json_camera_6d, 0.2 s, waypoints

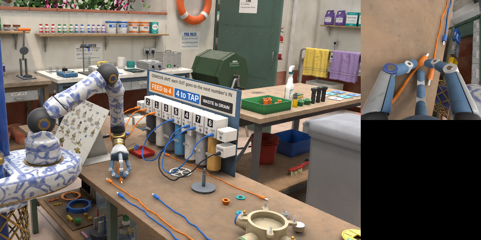R -270 249 1785, 15 82 -56, -76 -26 -59, 18, tips 0 -17 147, 15 8 146, -15 9 146. Base. Camera 741, 4 -96 -26
{"arm": {"position": [-0.270, 0.249, 1.785], "rotation": [0.628, -0.512, -0.586, -0.764, -0.261, -0.590], "gripper": 0.018, "thumb": [0.000, -0.017, 0.147], "index": [0.015, 0.008, 0.146], "middle": [-0.015, 0.009, 0.146]}, "base": [0.000, 0.000, 0.000]}

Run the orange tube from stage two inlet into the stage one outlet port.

{"arm": {"position": [-0.270, 0.263, 1.786], "rotation": [0.628, -0.508, -0.590, -0.765, -0.262, -0.589], "gripper": 0.009, "thumb": [0.000, -0.012, 0.146], "index": [0.011, 0.006, 0.147], "middle": [-0.011, 0.007, 0.146]}, "base": [0.000, 0.000, -0.001]}
